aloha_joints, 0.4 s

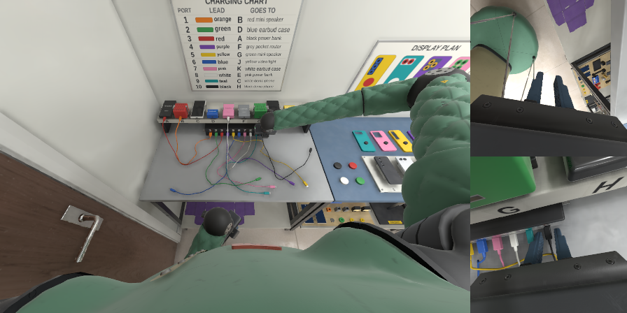R joints 82 50 -118 108 40 -57 91, 761 -281 839, 46 -8 -88, -17 -99 0, 21. L joints -22 10 -41 138 1 -104 80, 277 -31 812, 4 -23 -97, 63 -75 20, 21. Torso joints 800. Base. Head -9 54. Camera 130 -16 1549, 57 -9 -82, -16 -99 0
[-0.382, 0.173, -0.710, 2.404, 0.024, -1.813, 1.402, 0.19, 1.439, 0.864, -2.052, 1.886, 0.701, -0.994, 1.596, 0.20, 0.800, 0.000, 0.000, 0.000, -0.164, 0.948]

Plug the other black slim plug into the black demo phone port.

[-0.384, 0.175, -0.709, 2.401, 0.024, -1.808, 1.402, 0.19, 1.477, 0.940, -2.056, 2.059, 0.687, -1.099, 1.665, 0.20, 0.802, 0.000, 0.000, 0.000, -0.163, 0.947]
